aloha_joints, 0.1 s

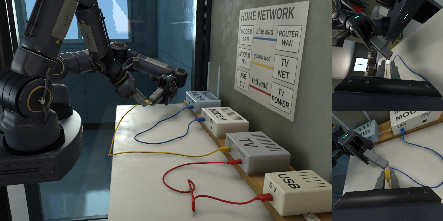R joints -47 38 2 124 77 -36 149, 407 67 100, 66 18 -73, -7 -95 -30, 15. L joints 31 73 52 71 -3 95 -9, 442 74 100, -66 -71 -24, 3 30 -95, 14. Torso joints 461. Base. Camera 252 -972 372, 22 93 -28, 97 -22 0
[0.545, 1.269, 0.904, 1.232, -0.055, 1.657, -0.155, 0.12, -0.825, 0.660, 0.043, 2.168, 1.348, -0.623, 2.602, 0.13, 0.461, 0.000, 0.000, 0.000]

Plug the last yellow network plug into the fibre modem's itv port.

[0.545, 1.269, 0.904, 1.233, -0.054, 1.658, -0.154, 0.17, -0.825, 0.661, 0.043, 2.168, 1.347, -0.623, 2.604, 0.00, 0.461, 0.000, 0.000, 0.000]
